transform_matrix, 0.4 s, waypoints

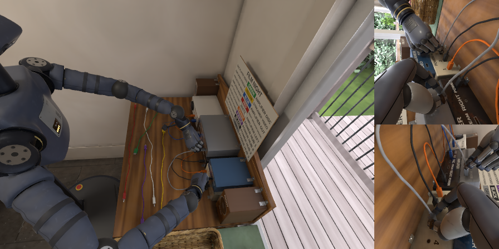R 644 -308 44, 64 -9 -77, 22 97 8, 0, tips 16 36 123, 17 57 126, 6 45 63, -10 43 56, -22 42 51. L 675 -146 109, 63 -19 -75, 28 96 0, 0, tips 20 -37 124, 18 -51 124, 7 -45 65, -10 -42 57, -22 -41 52. Base. Camera 362 -593 870, 30 60 -74, 93 -36 9
right matrix: -0.737 0.223 0.638 0.644 0.220 0.972 -0.086 -0.308 -0.639 0.078 -0.765 0.044; gripper: 0.000; thumb: 0.016 0.036 0.123; index: 0.017 0.057 0.126; middle: 0.006 0.045 0.063; ring: -0.010 0.043 0.056; little: -0.022 0.042 0.051
left matrix: -0.720 0.281 0.634 0.675 0.208 0.960 -0.189 -0.146 -0.662 -0.004 -0.750 0.109; gripper: 0.000; thumb: 0.020 -0.037 0.124; index: 0.018 -0.051 0.124; middle: 0.007 -0.045 0.065; ring: -0.010 -0.042 0.057; little: -0.022 -0.041 0.052
base: 0.000 0.000 0.000

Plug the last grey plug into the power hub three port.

right matrix: -0.733 0.231 0.640 0.653 0.225 0.970 -0.092 -0.314 -0.642 0.076 -0.763 0.043; thumb: 0.020 0.069 0.106; index: 0.023 0.022 0.105; little: -0.021 0.042 0.051
left matrix: -0.717 0.262 0.646 0.699 0.196 0.965 -0.174 -0.143 -0.669 0.002 -0.743 0.103; thumb: 0.016 -0.049 0.120; index: 0.019 -0.042 0.121; middle: 0.007 -0.045 0.064; ring: -0.010 -0.043 0.056; little: -0.022 -0.042 0.051
